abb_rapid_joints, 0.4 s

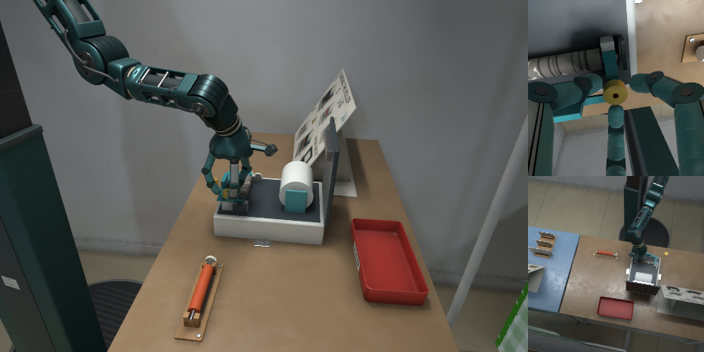R joints 97 29 60 32 -79 106, 66 -472 891, -10 5 -99, -89 43 11, 34, tips 0 -25 152, 22 13 152, -22 13 152. Torso joints 815. Base. Camera -606 -765 1353, 83 25 -50, 31 -95 2
MoveAbsJ [96.7,28.8,60.4,32.0,-79.0,105.8], vmax, fine, tool0;
g_MoveTo 33.7;
Set_thumb [0.0,-25.2,152.1];
Set_index [21.7,12.5,152.0];
Set_middle [-21.8,12.6,152.0];
Set_torso [814.8];
Set_base [0.0,0.0,0.0];

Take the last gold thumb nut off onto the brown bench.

MoveAbsJ [94.4,23.4,69.2,19.0,-63.6,144.0], vmax, fine, tool0;
g_MoveTo 33.8;
Set_thumb [0.0,-25.3,152.1];
Set_index [20.9,12.3,152.0];
Set_middle [-21.8,13.0,152.0];
Set_base [-0.1,0.0,0.0];
